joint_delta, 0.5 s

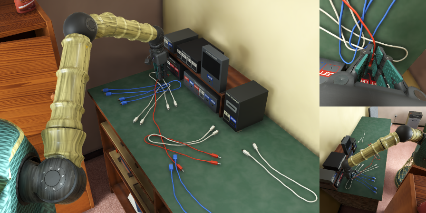R joints 124 -5 -30 72 28 -53 25, 918 -426 865, 8 -10 -99, 81 59 0, 10. Torso joints 495. Base. Camera -583 -614 1862, 78 11 -62, 11 -99 -3

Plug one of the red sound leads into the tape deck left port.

R499503500500499504496490 B500500500
